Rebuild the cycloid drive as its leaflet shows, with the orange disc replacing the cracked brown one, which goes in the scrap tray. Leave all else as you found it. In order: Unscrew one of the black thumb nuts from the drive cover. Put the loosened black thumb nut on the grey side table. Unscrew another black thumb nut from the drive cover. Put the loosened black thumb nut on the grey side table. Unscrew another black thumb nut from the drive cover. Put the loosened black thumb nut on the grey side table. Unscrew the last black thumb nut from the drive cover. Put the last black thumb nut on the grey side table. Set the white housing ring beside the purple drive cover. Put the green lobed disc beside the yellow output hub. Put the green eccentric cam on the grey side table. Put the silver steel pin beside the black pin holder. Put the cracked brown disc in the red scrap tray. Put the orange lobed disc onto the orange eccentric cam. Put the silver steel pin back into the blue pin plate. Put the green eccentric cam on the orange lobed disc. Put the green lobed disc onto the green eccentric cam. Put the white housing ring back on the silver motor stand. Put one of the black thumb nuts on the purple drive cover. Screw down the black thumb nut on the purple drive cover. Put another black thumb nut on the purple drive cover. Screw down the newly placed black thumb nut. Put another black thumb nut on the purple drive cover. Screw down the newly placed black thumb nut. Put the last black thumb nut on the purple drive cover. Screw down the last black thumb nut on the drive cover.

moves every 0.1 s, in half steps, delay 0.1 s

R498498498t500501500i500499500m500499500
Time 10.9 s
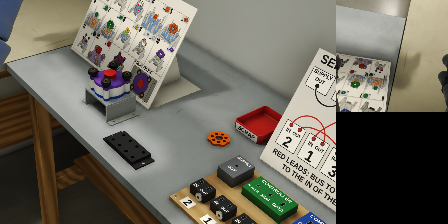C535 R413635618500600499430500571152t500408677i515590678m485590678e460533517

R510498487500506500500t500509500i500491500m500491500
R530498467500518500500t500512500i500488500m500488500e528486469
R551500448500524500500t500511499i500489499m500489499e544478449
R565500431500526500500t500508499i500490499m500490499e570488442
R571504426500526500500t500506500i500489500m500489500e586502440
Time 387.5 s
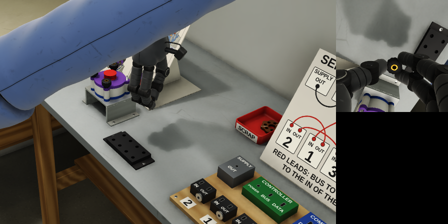C535 R498682534500600500459500409012t500482676i515518678m485516678e531555438

R441458590500400500500e457462585
R446478578500400500500e460472578
R458496561502404500500e468482565
R474514535502430500500
R488526513502460500500
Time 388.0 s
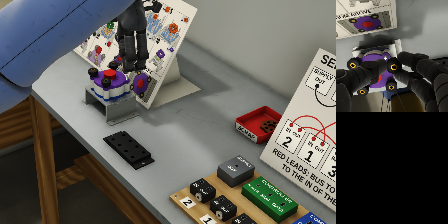C535 R484673555500600499549499413012t500482676i515518678m485515678e519544460

R498522502502482502500
hold
hold
R494496501500500498500
hold
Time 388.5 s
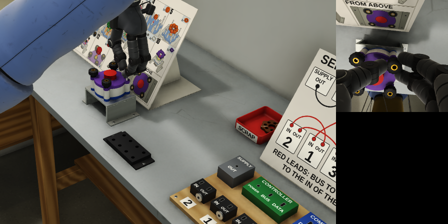C535 R483678557499600500565500424012t500482676i515518678m485515678e519546463

hold
R498500500
R496504500
R494504499
R496504500
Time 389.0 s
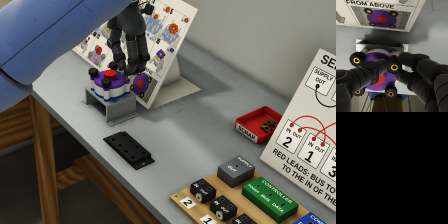C535 R483678557500600500565500424012t500482676i515518678m485515677e519546464

R496504500
R496504500
R496502500
hold
hold
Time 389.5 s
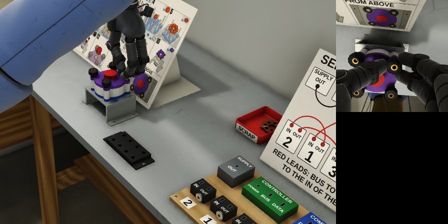C535 R483679557500600500565500424012t500482676i515518677m485515677e519546464

hold
R498502500
R498504500
R498504502
R498502502500506500500
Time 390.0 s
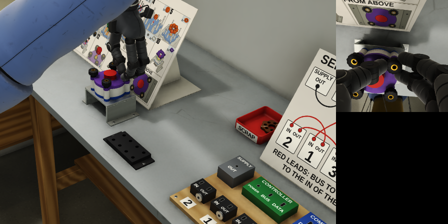C535 R483680557500600500565500424012t500482676i515518677m485515677e520547464

R498500502500538500500t500510496i500491497m500494497
R500500502500574500500t500511495i500490497m500492497e515520496
R502498500500590500500
R502496500500592500500e517522496
R502498500500592500500t500512495
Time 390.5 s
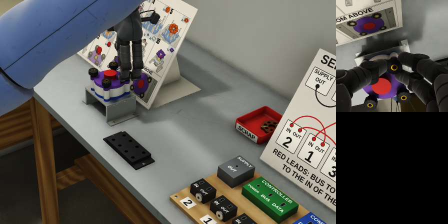C535 R483681557500600500524500403012t500482676i515518678m485515677e522550464

R500496500500586500500t500509497i500493498m500494498
R500496500500556500500t500503499i500497499m500498499e508512497
R498494500500524498500t500499500i500501500m500501500
R498488500t500498500i500502500m500502500
R498482500t500501500i500499500m500499500
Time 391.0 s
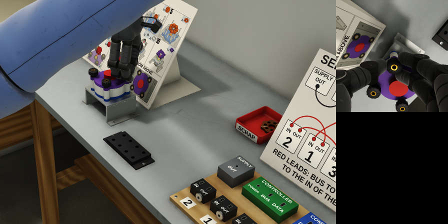C535 R484681557500600500464500407015t500481676i515519678m485517678e524554464

R498482500
R496486500t500499500i500496500m500501500
R496492502500502500500t500499500i500495500m500501500
R498498502500506500500i500495500
R498500500500506500500t500506498i500498499m500496499
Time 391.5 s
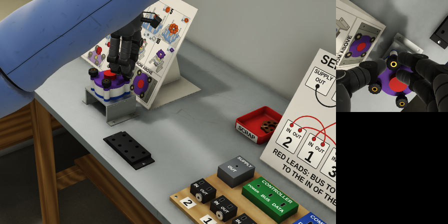C535 R484678557500600500463500407015t500480677i515517678m485518678e524552463

R498500500500512500500
R498500500500544500500i500498499m500496499
R498498500500578500500i500498499e514520498
R498498498500594500500t500502500
R498500498500598500500m500498500e514522498
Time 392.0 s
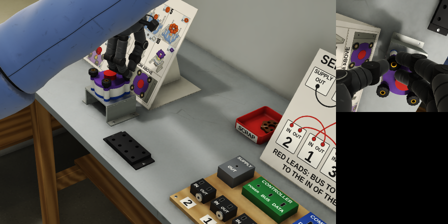C535 R484678557500600500434500425008t500485675i515514677m485515677e526555462

R498500498500598500500
R498500498500596500500i500499500m500498500e514522498
R498500498500596500500t500502500
R496500498500598500500i500498500e514522500
R496500500500596502500m500497499
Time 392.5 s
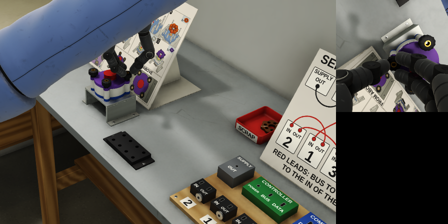C535 R484678556500600500400500507006t500486675i515514677m485515678e529560462

R496500500500596500500t500502499e512520499
R496502498500596500500t500503499i500497499m500497499
R494502497500596500500t500504499e510520499
R496500498500594500500t500504498i500497499m500496499
R496500500500592500500t500505498i500496499e510520501
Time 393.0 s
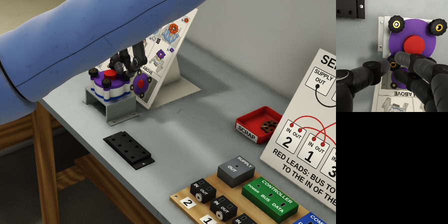C535 R484678556500600500444500583005t500486675i515513677m485513677e531564462

R494502499500592502500t500505498i500495498m500495498
R494502499500594502500t500505498i500495498m500495498e510520501
R494502499500594500500t500505499i500495498m500494498
R494502499500584500500t500504499i500494498
R496502500500548500500t500505498m500493497
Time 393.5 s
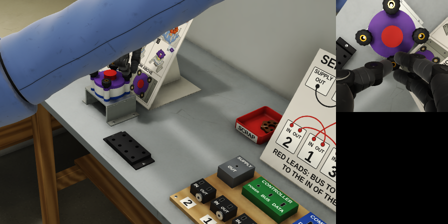C535 R483678556500600500529500596000t500490674i515512677m485513677e533568463

Ri500493497m500492497
R496502498500502500500
hold
hold
R496500500498496500500e496488498
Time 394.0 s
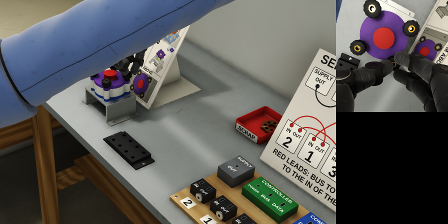C535 R483678556500600500549499587000t500490674i515513677m485513678e534570463

R496496500498486500500t500500499i500497498m500496498e486468496
R496496498500458500500t500494502i500503500m500502500e483462494
R498496498500428500500t500490503i500506501m500505501
R498496498500412500500t500490504i500506502m500506501e491482495
R500498500500408500500t500494502i500504501
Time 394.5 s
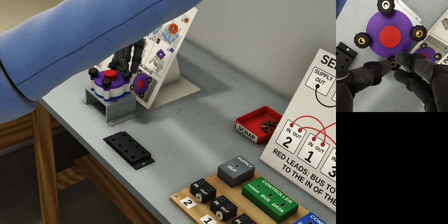C535 R483678556500600500521500598007t500486675i515515677m485515678e531563462

R500496502500406498500m500502500e492486497
R500498500500406498500
R500498500500406500500e492486497
R500498502500406500500
R498496502500406500500e492486501
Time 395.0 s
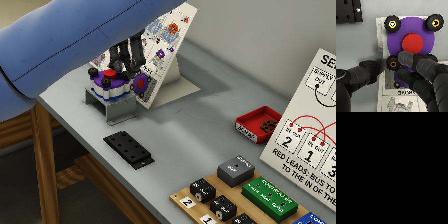C535 R484678556500600500438500578017t500480677i515519678m485519678e528558461

R498496502500408500500
R500496502500412498500
R500498502500412498500
R498498504500410500500
R496498503500408500500
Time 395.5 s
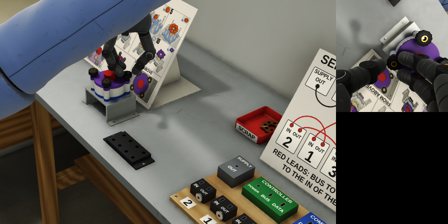C535 R485677556500600500400500503017t500480677i515519678m485519678e526554462

R496498503500406498500
R496498502500406498500e490486501
R496498502500406500500
R494496501500406500500e488484501
R494498501500406500500
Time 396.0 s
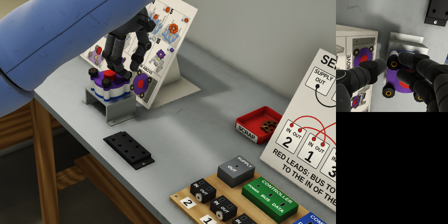C535 R484678557500600500435500424017t500480677i515519678m485519678e523551463

R494496501500404500500e488482501
R496496500500402500500
R494498499502402500500e486480500
R494498499502402500500
R496496500500402498500
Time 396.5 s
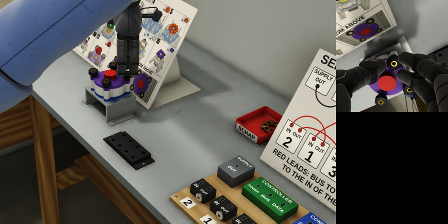C535 R483678557499600500521500402017t500480677i515519678m485519678e518545463

R496498500500402498500e484482502
R494498499500402500500
R494496497500402500500e484480500
R497498496500402500500
R497498496500402500500e482482500
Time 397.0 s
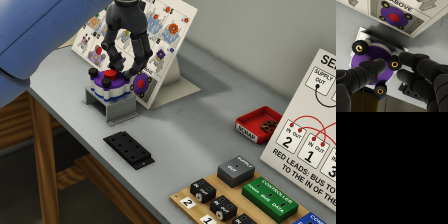C535 R483678557500600500591500458017t500480677i515519678m485519678e513539464

R498498496500402500500
R498496498500402500500
R498496498500408498500t500505500i500496500m500496500e481480504
R496500500500446500500t500506500i500495500m500495500
R498502500500486500500i500495500m500495500
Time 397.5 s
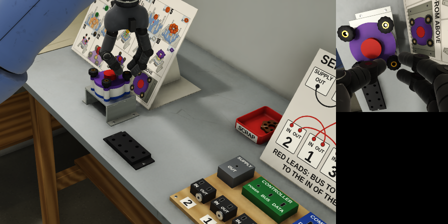C535 R483678556500600500588500547015t500481677i515518678m485518678e507533464

R500502500500504500500t500504498i500497499m500497499
R498502500500514500500t500505498i500497499m500496499
R496502502500546500500t500506498i500496499
R496500502500580500500i500497499m500496499e520522498
R498502502500596500500i500497499
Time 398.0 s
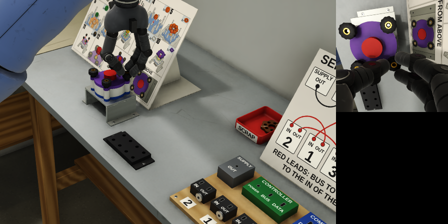C535 R483678556500600500592500539006t500486676i515513678m485515678e508534464

R498502502500600500500e524526499
R498502502500600500500t500505498i500496499m500495498
R496502502500598500500t500506497m500494498
R498502502500598500500t500506497i500495498e524528501
R498502502500598500500t500505498
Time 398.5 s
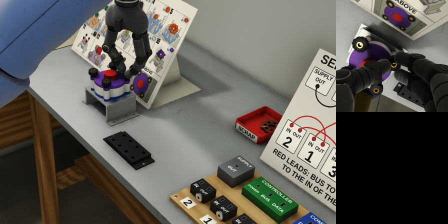C535 R483678557500600500587500451003t500488676i515513678m485515678e514540464

R498502502500600500500t500504499e522526501
R498502502500600500500m500493498
R498502502500598500500m500494498e522528501
R498502500500598502500t500501500i500496498
R498502500500600502500t500500501i500497499m500495499e520528498
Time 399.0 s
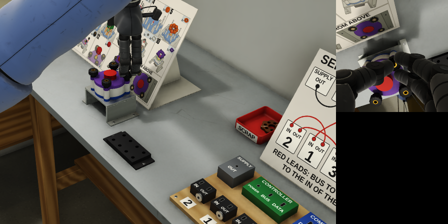C535 R484678557500600500515500401000t500491674i515512678m485515678e519545463

R498502500500600500500t500499501i500498499m500496499
R496502500500598500500t500498501i500499499m500497499e518526502
R496504500500598500500t500497501
R498504500500600502500t500497501i500501500m500499499e518528500
R498504500500600502500i500500501
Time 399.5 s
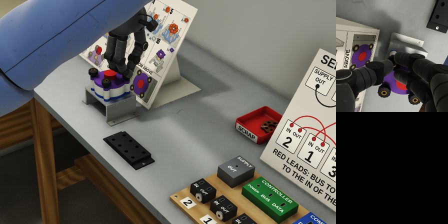C535 R484678557500600500430500428000t500491674i515512677m485514678e523551462

R498504500500598500500t500499501i500498500m500497499
R498502500500598500500t500502500i500496499m500495499e516524500
R498504500500600502500i500495498
R498504498500600502500t500501500i500496499m500496499e514524498
R498504498500596500500t500499501i500497499m500498499
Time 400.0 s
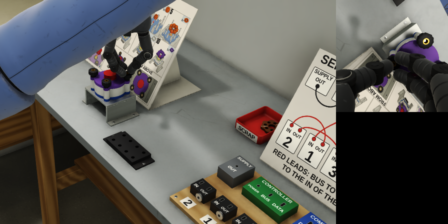C535 R484678556500600500401500513000t500491674i515513678m485513678e527557462

R496504498500596500500t500498501i500498499
R496504498500596502500t500497501i500499499m500499499e514524500
R496504498500594502500
R494504499500594500500
R494502499500596500500t500498501i500498499e510522503
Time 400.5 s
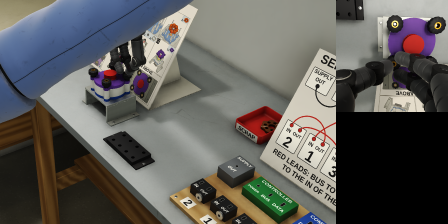C535 R484678556500600500447500585000t500491674i515513678m485513678e530561462

R494502499500596500500t500501500i500496498m500496498
R494504499500594500500t500504499i500494498m500494498e512522501
R494502499500594502500t500505499i500493498m500493498
R494502499500578502500t500505498i500493497e510520499
R496504500500542500500t500504499i500494498m500494498
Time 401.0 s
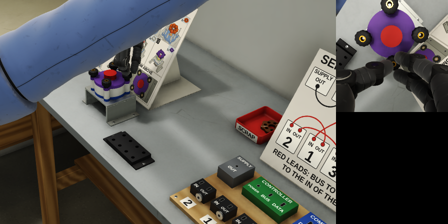C535 R483678556500600500532500595000t500491674i515513678m485513678e532565463

Rt500502499i500496498m500496498
Rt500500501i500497499m500497499
Rt500499501i500498499m500498499
R496502500500500500500t500498501i500499499
R496500500500496500500t500495502i500501500m500501500e498492496
R496498500500480500500t500491502i500504500m500504500e485468494
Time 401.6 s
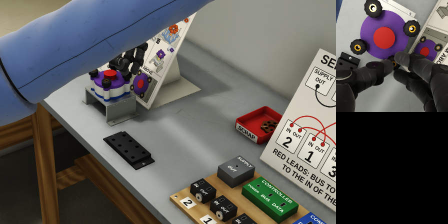C535 R483678556500600500548500588000t500491674i515513678m485513678e532566463

R496498498500448500500t500489502i500506500m500505500e483464494
R498498498500422500500t500489502
R502498498500412500500e495486495
R502498500500408500500t500499500
R500496502500406500500e492486497
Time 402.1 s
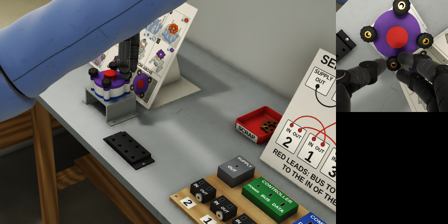C535 R484678556500600500497500600016t500479677i515518678m485518678e528558462

R498498502500406500500
R498496502500406498500e492486497
R500496500500410498500e500498498
R500498502500414500500
R500500502500412500500
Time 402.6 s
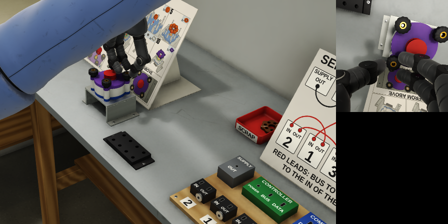C535 R484678556500600500421500561016t500480676i515519678m485518678e526555462

R498498504500408498500e492488501
R496496503500406498500e488482501
R496496502500406500500
R498498502500406500500e490484501
R498498504500406500500
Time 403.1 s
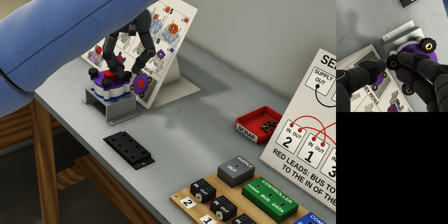C535 R484678557500600500402500479016t500480676i515519678m485518678e524552462

R496498503500406500500e486482502
R494496501500404498500
R494496499500402498500
R494498501500402500500e488482503
R496498502500402500500
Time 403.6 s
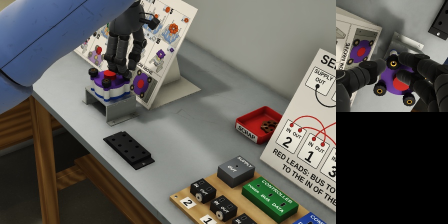C535 R484678557500600500457500410016t500480676i515519678m485518678e519546463

R496496502502402500500e484480500
R496498500502402500500
R494498497500402500500
R494498497500402498500e481480504
R496498500500402498500
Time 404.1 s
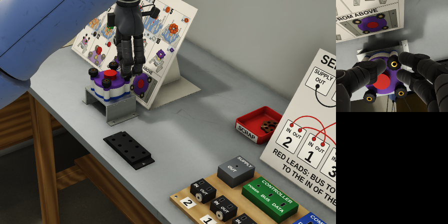C535 R483678557500600500547500412016t500480676i515519678m485518678e514540464

R494496499500402500500e480480502
R497498496500402500500
R497496496500402500500
R496496498500402500500e479480504
R496498498500402500500
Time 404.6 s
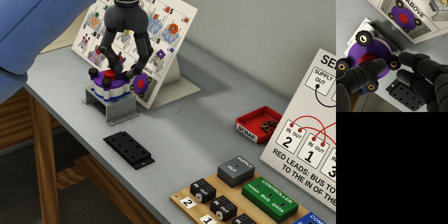C535 R483678556500600500599500485016t500480676i515519678m485518678e508534464

R498498498500402498500
R498498498500426500500t500505500i500496500m500496500e485486504
R498502500500468500500
R498502502500498500500t500505500m500496500
R498500500500506500500t500501500i500501500m500499500
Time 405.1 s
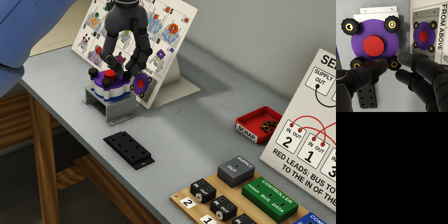C535 R483678556500600500585500553011t500483676i515516678m485516678e503529465

R496500502500528500500t500504498i500498499m500497499e535532494
R496500502500564500500e553550492
R498502502500590500500t500504499i500497500m500496499
R498500502500598500500t500503499i500498500
R496500503500600500500e524528499
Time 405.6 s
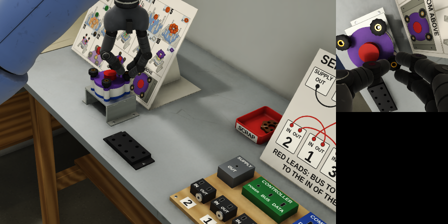C535 R483678556500600500599500514006t500486676i515514677m485515677e510536464

R498502504500600500500t500503499m500497499
R498500502500598500500t500503499i500498499
R498500502500598500500t500504499i500497499m500495499e522526501
R498502502500598500500t500504498m500495498
R498502502500598500500t500505498i500496499m500494498e522526501
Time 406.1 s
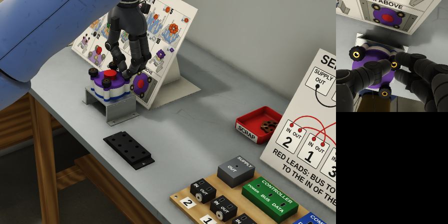C535 R483678557500600500571500429004t500488675i515514677m485514678e516542464

R498502502500600500500
R498502502500600500500t500504498i500495498m500493497e520526498
R498502500500598500500t500503499
R498502500500598500500t500504499i500494498m500492497e520526498
R498502500500600502500t500505498
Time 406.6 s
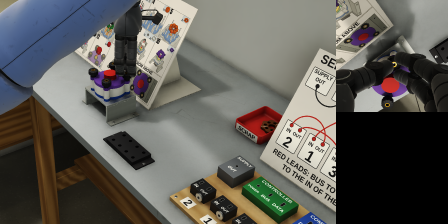C535 R484678557500600500487500401000t500491673i515513677m485514677e521548463

R498502500500600502500t500506498i500493497m500491497e520528498
R498502500500598500500
R498502500500598500500e518526500
R498502500500600500500
R498502500500598502500e516526498
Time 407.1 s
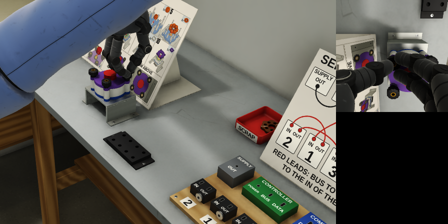C535 R484678557500600500413500450000t500491674i515513677m485513678e525553462

R498502500500592502500e504508497
R496502500500590500500
R496502500500592500500e510516499
R496502500500594502500
R496502498500596502500e516524498
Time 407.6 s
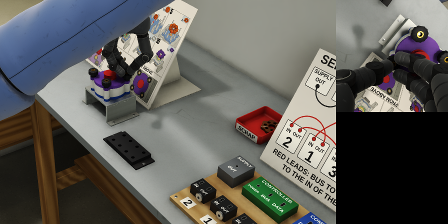C535 R484678556500600500406500535000t500491674i515513677m485513678e527556462

R496502498500598500500
R496502498500596500500e514522500
R496502500500594500500
R494502499500596500500e514524500
R494502499500596502500
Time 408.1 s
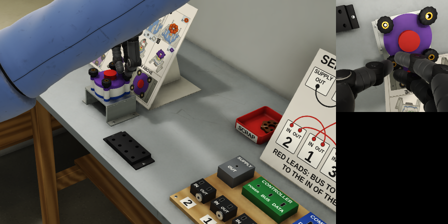C535 R484678556501600500468500595000t500491674i515513677m485513678e529560462

R494502499500594502500e512522497
R494502499500594500500
R494502499500568500500
hold
R496502500500506500500
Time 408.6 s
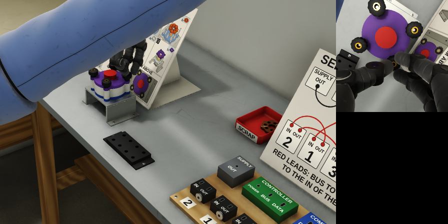C535 R483678556500600500546500589000t500491674i515513677m485513678e532565463

hold
Rt500505498m500493497
R496500500t500503498i500495498m500494497e498494496
R496498500500496500500t500496501i500500499m500499499e493482493
R496496500500470500500t500491502i500504501m500504500e483466494
